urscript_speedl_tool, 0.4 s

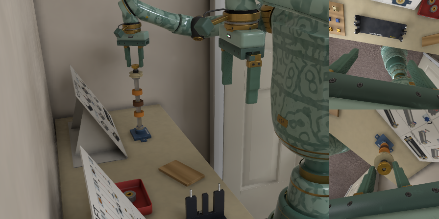R -127 371 1397, 1 100 0, -96 1 28, 38. L 139 252 731, -1 100 0, -24 -1 97, 110. Base. Camera 671, -2 37 93, 100 4 0

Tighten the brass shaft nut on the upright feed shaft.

speedl(in_tool([0.001, 0.001, -0.001, 0.00, 0.00, 0.05]), a=5) # right
rq_move(204) # right
speedl(in_tool([0.000, 0.000, 0.000, 0.00, 0.00, 0.00]), a=5) # left
rq_move(0) # left
set_base([0.000, 0.000, 0.000])
